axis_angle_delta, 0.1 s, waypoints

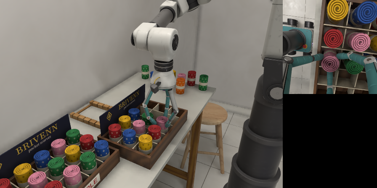R 320 43 76, 0 0 -100, 93 -37 0, 38, tips 0 -24 199, 22 13 199, -24 14 199. Base. Camera 28 640 531, 48 -75 -46, -85 -53 -2

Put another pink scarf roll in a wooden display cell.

position: 0.0 0.0 -0.2; rotation: 0.99 0.12 -0.05 0.6; gripper: 2.3; thumb: 0.0 1.3 -0.4; index: -1.8 -1.0 -0.7; middle: 1.8 -1.0 -0.6
base: 0.0 0.0 0.0
